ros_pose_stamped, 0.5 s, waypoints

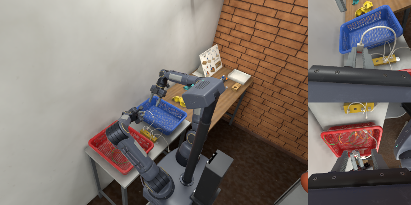R 455 -228 1154, 0 49 -87, -100 -1 0, 56. L 478 -133 1092, 16 -83 -53, -89 12 -45, 14. Base. Camera -246 674 2157, 46 -60 -66, -76 -65 6
right_pose: {position: {x: 0.4549, y: -0.2276, z: 1.1539}, orientation: {x: -0.687, y: 0.682, z: 0.176, w: 0.178}}
right_gripper: {position: 0.0561}
left_pose: {position: {x: 0.4783, y: -0.1328, z: 1.0916}, orientation: {x: 0.494, y: -0.723, z: 0.443, w: 0.193}}
left_gripper: {position: 0.0142}
base: {forward: 0.0000, left: 0.0000, turn_left: 0.000}

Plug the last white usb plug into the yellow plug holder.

left_pose: {position: {x: 0.4543, y: -0.1560, z: 1.0695}, orientation: {x: 0.618, y: -0.619, z: 0.345, w: 0.341}}
left_gripper: {position: 0.0000}
base: {forward: -0.0001, left: 0.0000, turn_left: 0.000}
